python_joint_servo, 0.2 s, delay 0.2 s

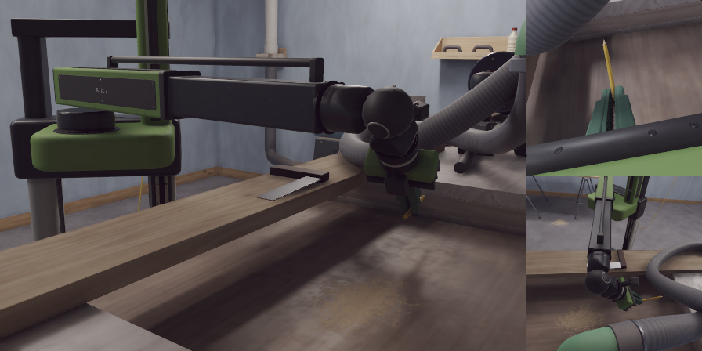R joints -38 346 44 -100 -100, 585 648 87, -56 43 -71, 61 79 0, 6. Torso joints 643. Camera 1450 250 346, -96 14 -22, 15 99 0
arm.servo_j([-0.669, 0.346, 0.772, -1.745, -1.744])
arm.gripper.move(0.006)
torso.move(0.643)

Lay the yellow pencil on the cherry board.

arm.gripper.move(0.000)
torso.move(0.690)
